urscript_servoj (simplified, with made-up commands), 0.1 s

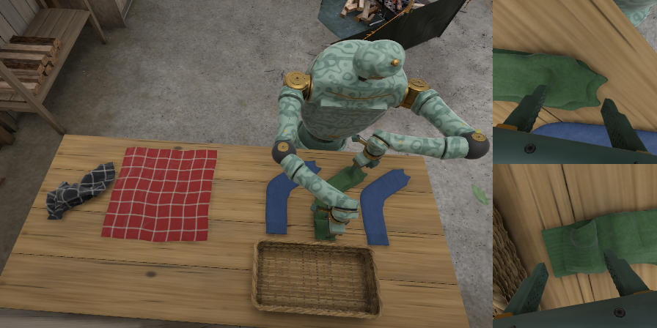R joints 103 13 -78 63 121 -120 0, 656 -90 835, 0 -1 -100, -100 1 0, 71. L joints 122 25 -100 129 125 -95 161, 391 65 837, 1 0 -100, -49 87 0, 70. Torso joints 158. Base. Camera 982 -398 1900, -48 -2 -88, -7 100 1
right: servoj([1.7990, 0.2260, -1.3613, 1.0927, 2.1139, -2.1013, 0.0028])
right: rq_move(90)
left: servoj([2.1268, 0.4347, -1.7507, 2.2545, 2.1813, -1.6506, 2.8031])
left: rq_move(93)
set_torso([0.158])
set_base([0.000, 0.000, 0.0000])

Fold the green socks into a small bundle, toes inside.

right: servoj([1.8029, 0.2292, -1.3653, 1.0947, 2.1194, -2.1012, 0.0242])
left: servoj([2.1208, 0.4371, -1.7461, 2.2560, 2.1809, -1.6570, 2.7715])
